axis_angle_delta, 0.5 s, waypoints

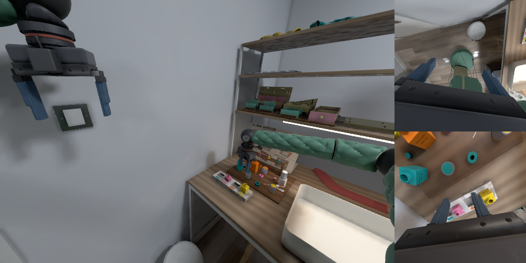R 734 -498 126, 0 1 -100, -100 -8 0, 51. L 499 152 563, 0 0 -100, 0 -100 0, 110. Base. Camera 150 -28 625, 90 -26 -35, -27 -96 0

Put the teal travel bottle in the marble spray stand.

right position: 11.7 -5.9 0.4; rotation: -0.03 0.00 -1.00 25.1
left position: -0.1 0.0 0.0; rotation: -0.62 -0.78 0.02 0.1
base: 0.0 0.0 0.0
